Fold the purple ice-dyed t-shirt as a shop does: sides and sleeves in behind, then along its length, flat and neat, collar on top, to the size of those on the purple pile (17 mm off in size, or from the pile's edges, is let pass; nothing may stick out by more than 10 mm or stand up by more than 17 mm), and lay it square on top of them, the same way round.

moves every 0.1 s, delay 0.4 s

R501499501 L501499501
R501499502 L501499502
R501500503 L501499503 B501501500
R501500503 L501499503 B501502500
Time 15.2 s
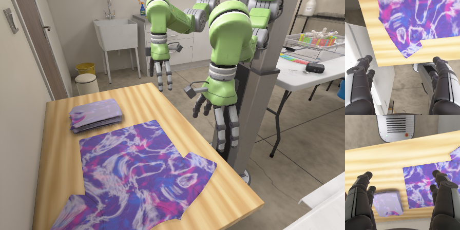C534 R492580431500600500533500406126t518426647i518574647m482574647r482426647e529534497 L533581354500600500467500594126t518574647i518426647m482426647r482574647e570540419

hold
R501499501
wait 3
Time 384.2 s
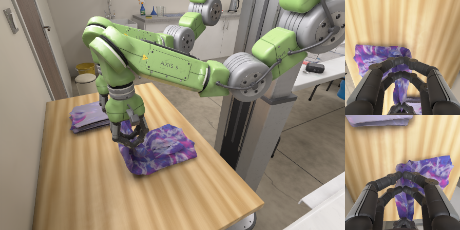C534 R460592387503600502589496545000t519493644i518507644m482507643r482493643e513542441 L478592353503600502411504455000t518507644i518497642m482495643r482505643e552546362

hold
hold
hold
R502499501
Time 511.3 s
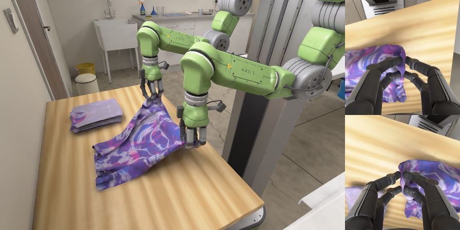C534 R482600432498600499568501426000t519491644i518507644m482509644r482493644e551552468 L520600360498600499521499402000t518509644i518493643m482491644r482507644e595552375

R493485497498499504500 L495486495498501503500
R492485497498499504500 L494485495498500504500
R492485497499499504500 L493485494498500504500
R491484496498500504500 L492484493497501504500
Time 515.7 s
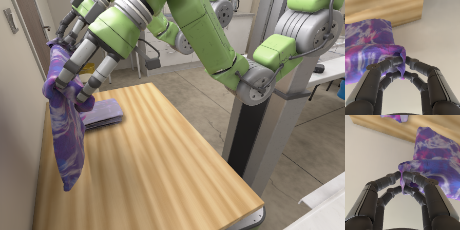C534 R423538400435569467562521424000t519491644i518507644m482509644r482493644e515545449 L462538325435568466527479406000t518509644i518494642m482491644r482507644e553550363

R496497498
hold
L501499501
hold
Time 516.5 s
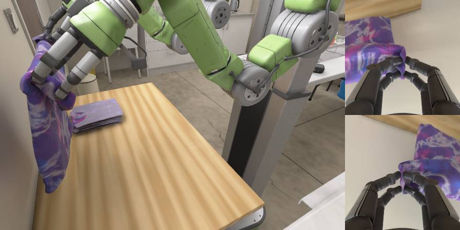C534 R417535397432565465561523424000t519491644i518507644m482509644r482493644e512544447 L456535322432564465528478407000t518509644i518494642m482491644r482507644e550550362

hold
R502499501
hold
hold
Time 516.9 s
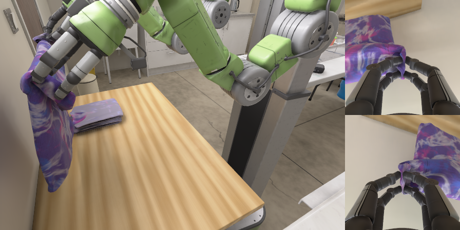C534 R417535397432564465561523424000t519491644i518507644m482509644r482493644e512544447 L456535322432564465528478407000t518509644i518494642m482491644r482507644e550550362

hold
hold
hold
hold
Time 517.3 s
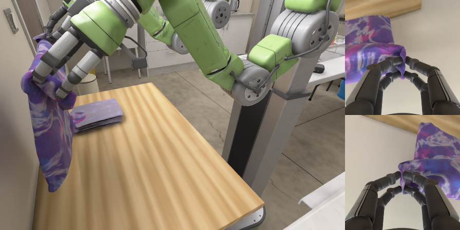C534 R417535397432564465561523424000t519491644i518507644m482509644r482493644e512544447 L457534322432564465528478407000t518509644i518494642m482491644r482507644e550550362

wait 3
R498501499 L498501499
R495503498 L495503498
R493505497 L493505497
R492506497500500500500 L492506496500500499500
R492508497500500499500 L492508496
R493509497 L493509497
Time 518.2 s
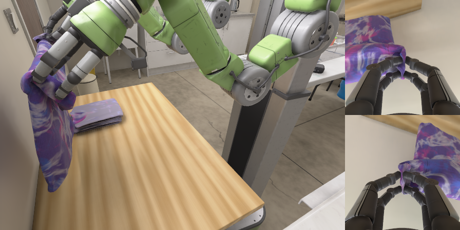C534 R417535397432564465561523424000t519491644i518507644m482509644r482493644e512544447 L456535322432564465528478407000t518509644i518494642m482491644r482507644e550550362

R494511497500500499500 L494510497500500499500
R495512497501500499500 L495512497
R495512497501500499500 L495514497501500499500
R496515497501500498500 L496515497501500498500
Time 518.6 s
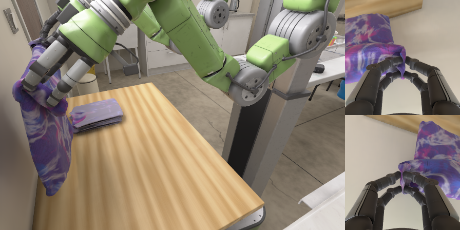C534 R413538396432565465561522424000t519491644i518507644m482509644r482493644e510544446 L453538320433565465528478406000t518509644i518494642m482491644r482507644e548550361

R497516498501500498500 L497515498501500498500
R498516499501500498500 L498516499501500498500
R500517500501500497500 L500517500501500497500
R502517501502500497500 L502517501501500497500
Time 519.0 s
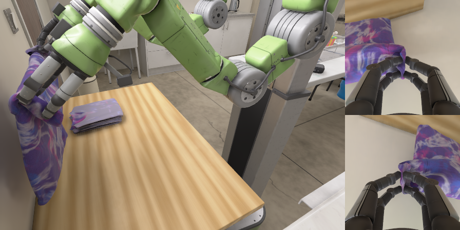C534 R411543394434567466561522424000t519491644i518507644m482509644r482493644e509544445 L450543319434566465527478406000t518509644i518494642m482491644r482507644e548550361

R504517502502500497500 L504516502502500496500
R507517503502500496500 L507516503502500496500
R509516505502500496500 L509515504502500496500
R511514506502500496500 L512515506502500496500
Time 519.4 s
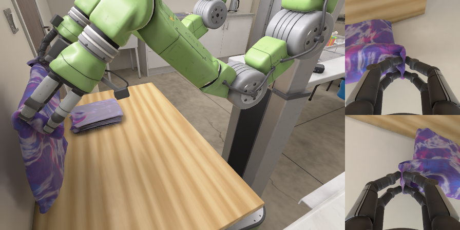C534 R409550393436570467562521424000t519491644i518507644m482509644r482493644e509545445 L448550318436569466526479406000t518509644i518494642m482491644r482507644e548551361

R514513507502500495500 L514514507502500495500
R515513508503500495500 L515513507502501495500
R515513509503500495500 L515513508503501495500
R516513508503500495500 L516513508503500495500
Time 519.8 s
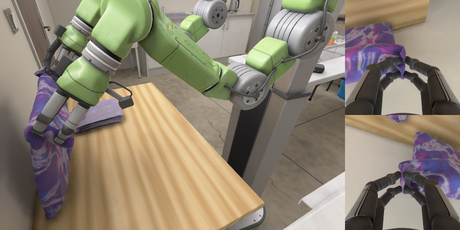C534 R412558394440574469563520425000t519491644i518507644m482509644r482493644e510547446 L451558319440574468525480405000t518509644i518494642m482491644r482507644e550552361

R516513508503500494500 L516513508503500494500
R516513508503499494500 L516513508503500494500
R516513508503499494500 L516513508502500494500
R516513508503500494500 L516513508502501494500
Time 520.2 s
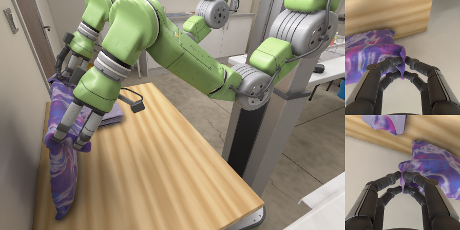C534 R417564397445579472564518426000t519491644i518507644m482509644r482493644e513548448 L456564322445578471523482405000t518509644i518494642m482491644r482507644e553553363

R516513508503500494500 L516513508503501494500
R516513509504499494500 L516513508503500493500
R516513509504499494500 L516513508503500493500
R516512508504500494500 L516513508503501493500
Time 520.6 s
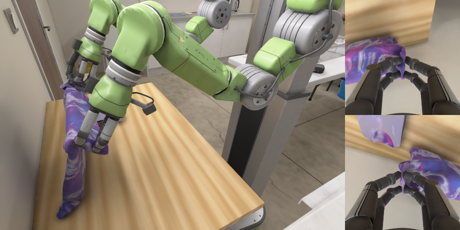C534 R424570400452584475566516427000t519491644i518507644m482509644r482493644e516549449 L463570325452584475522484404000t518509644i518494642m482491644r482507644e557554364

R517513508503500494500 L517513508503501493500
R517512508503499493500 L517512508503501493500
R516512509504499493500 L516511508503500493500
R516511509504500493500 L517512508503500493500
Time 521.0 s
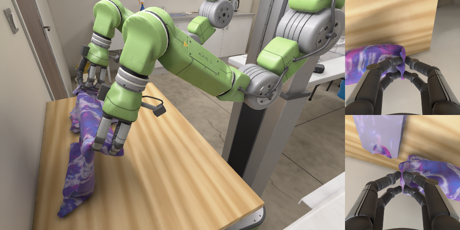C534 R430575404460589479568514428000t519491644i518507644m482509644r482493644e518550451 L469575328459589478520486403000t518509644i518494642m482491644r482507644e560554365

R517512509504500493500 L517512509504500493500
R517512509504500493500 L517512509504501493500
R517511508504499493500 L517511508504501492500
R517510508504499492500 L517510508504501492500
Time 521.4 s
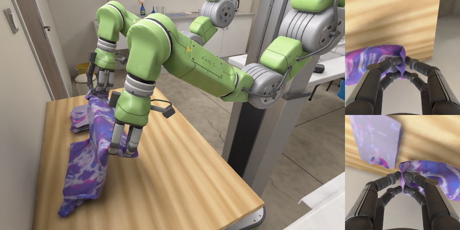C534 R437581407468593483570511429000t519491644i518507644m482509644r482493644e521550452 L476581332468593483518488402000t518509644i518494642m482491644r482507644e562554366

R517511509504499492500 L517510508504500492500
R516510509504500492500 L517510508503500492500
R516509508504500492500 L517511508503501492500
R517510508504499492500 L516510508504501492500
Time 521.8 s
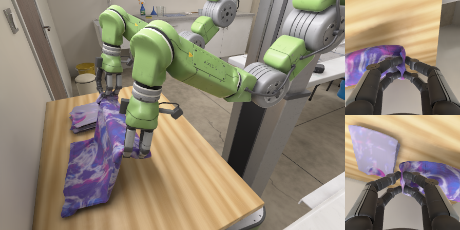C534 R444586411477597489571508430000t519491644i518507644m482509644r482493644e522550453 L483586335478597488516492402000t518509644i518494642m482491644r482507644e565554367

R517510509504499492500m500467479 L516509508504501492500
R516509509504499492500 L516509508504501492500
R515508508504499492500 L516509508504501492500
R515508508504499492500 L516508507504501492500
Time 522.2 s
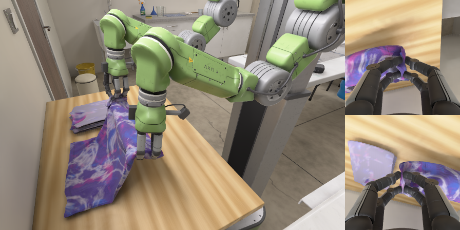C534 R451591415489599494572504431000t519492644i518507644m482509644r482493644e523550453 L490591339489599493515495401000t518509644i518494642m482491644r482507644e566553367

R515508508504499492500 L515508507504501492500e500499500
R515508507504499493500 L514508507504501493500e500499500
R514508507504499493500e500498500 L514508507504501493500e501493500
R514507507504499493500 L515507507504501493500
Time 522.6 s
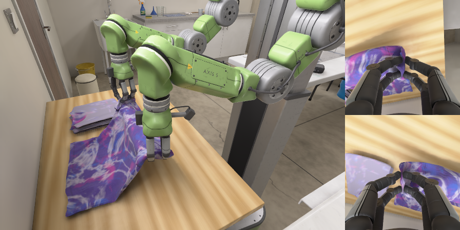C534 R457595418500600500573500432000t519492644i518507644m482509644r482493644e524549454 L497595342500600499514499401000t518509644i518494642m482491644r482507644e567551368

R514506507503499493500 L514506507504501493500
R514506507503499493500 L514506507503501493500
R512505507503499493500 L513506506503501493500
R512505506503499493500 L512505506503501494500
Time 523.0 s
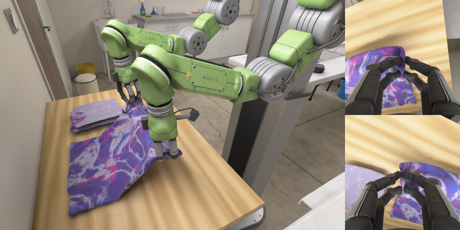C534 R464598421511599506574496433000t519492644i518507644m482509644r482493644e524547454 L503598345510599505512504401000t518509644i518494642m482491644r482507644e568550368

R512505506503499494500 L512505506503501494500
R512505506503499495500 L512504506503501495500
R511504506503500495500 L511504505503500495500
R510503505502500495500 L511503505503500495500
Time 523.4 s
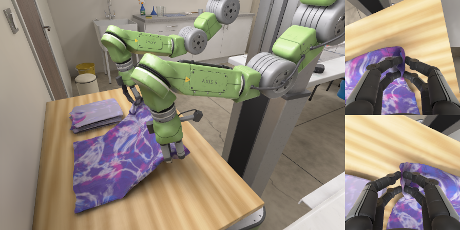C534 R469601424520597511574492434000t519492644i518507644m482509644r482493644e524546454 L508601348520597510512508401000t518509644i518494642m482491644r482507644e568547368

R510503505502500495500 L510503505503500495500
R509502504502499496500 L508503505502501496500
R506501503 L505502503
R502500502500500499500 L503500501
